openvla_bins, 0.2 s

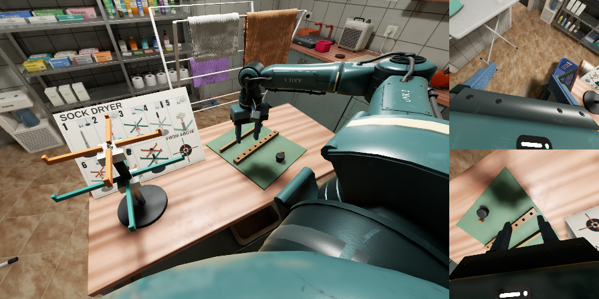R 78 -41 629, 2 76 65, -96 19 -20, 53. L -560 259 56, -62 15 77, 59 -55 59, 110. Base. Head -43 44. Camera 554, 0 -72 -69

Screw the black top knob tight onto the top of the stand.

162 135 142 130 130 130 123 128 128 128 128 128 128 255 128 128 128 128 128
